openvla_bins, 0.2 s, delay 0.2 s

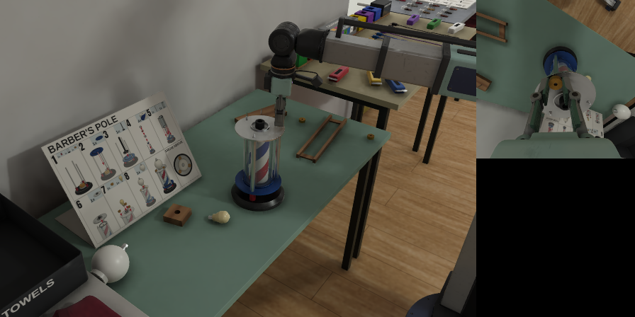R 116 -113 1285, 0 83 56, -16 55 -82, 24. Base. Camera 893, 0 -83 -56

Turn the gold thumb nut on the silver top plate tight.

128 128 128 128 59 81 103 128 128 128
